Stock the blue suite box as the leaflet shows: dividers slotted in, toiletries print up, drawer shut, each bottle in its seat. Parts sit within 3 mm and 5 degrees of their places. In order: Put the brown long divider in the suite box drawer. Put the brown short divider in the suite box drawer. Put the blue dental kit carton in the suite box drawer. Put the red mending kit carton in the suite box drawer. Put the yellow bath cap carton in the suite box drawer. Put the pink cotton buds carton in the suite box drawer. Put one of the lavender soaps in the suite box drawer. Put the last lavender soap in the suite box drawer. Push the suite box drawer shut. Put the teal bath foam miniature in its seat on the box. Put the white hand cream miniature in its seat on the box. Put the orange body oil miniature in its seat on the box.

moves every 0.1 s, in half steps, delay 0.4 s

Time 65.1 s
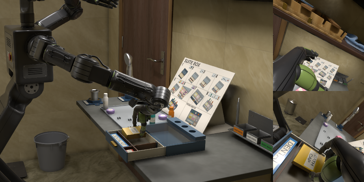C515 R504641615487598516461480590034t515513624i515581626m507545562r490542556l478542551e454574590 L466516709566539435429502429096t515512623i521394624m504394625r487393622l472396602e411531791

hold
hold
R496498501
Rt500510499i501489499r500501499
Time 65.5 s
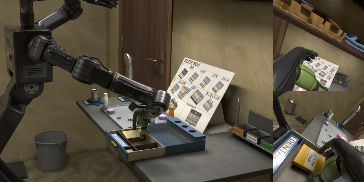C515 R504644615487598516462480590034t515513624i515581626m507545562r490542556l478542551e455575591 L465516709566539435429502429096t515512623i521394624m504394625r487393622l472396602e411531791

Rt500503500i500496500r500501500
Rt500499500i500501500r500499500
Rt500497500i500503500r500499500
Rt500496500i500505500
hold
Rt500497500i500502500m500499502r500500502l500499501
Rt500499500m500499506r500499504
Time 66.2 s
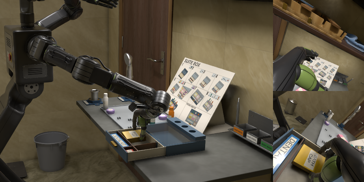C515 R504644615487598516462480590037t515512624i515582626m507545562r490542556l478542551e455575591 L465516709566539435429502429096t515512623i521394624m504394625r487393622l472396602e411531791

R497494503m500498507l501498505
R497486503m500499507r500499506l501499504
R498474502m500500506
R498462511500504500500r500500504l500500502
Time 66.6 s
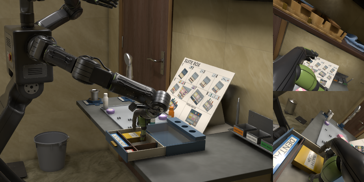C515 R504644615487598516462480590042t515508624i515586626m507544563r490541557l478541552e455575591 L465516709566539435429502429096t515512623i521394624m504394625r487393622l472396602e411531791

R501452524498508498500r500500502
R505452550497514497500m499500501r500500502l500500502
R509460576497520497500
R511468592495524497500m500500501l500500502
